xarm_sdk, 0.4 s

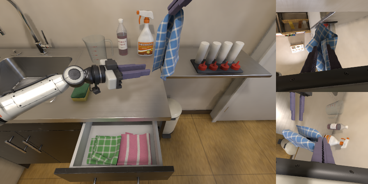R 604 -108 1268, 54 41 -74, 74 20 65, 2. L 577 -27 1061, 40 -90 -18, 91 41 0, 28. Base. Head 0 46. Camera 151 0 1370, 70 0 -72, 0 -100 0
right.set_servo_cartesian([603.8, -108.0, 1268.3, 138.7, -11.1, 114.5])
right.set_gripper_position(15)
left.set_servo_cartesian([577.4, -26.9, 1061.2, -179.0, 79.8, 115.0])
left.set_gripper_position(189)
base.move(0.0, 0.0, 0.0)
head.move(0.0, 45.9)

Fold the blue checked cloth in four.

right.set_servo_cartesian([603.8, -108.0, 1268.4, 138.7, -11.1, 114.5])
right.set_gripper_position(21)
left.set_servo_cartesian([579.6, -30.5, 1060.7, -179.2, 79.8, 114.9])
base.move(0.2, 0.0, 0.0)
head.move(0.0, 45.8)
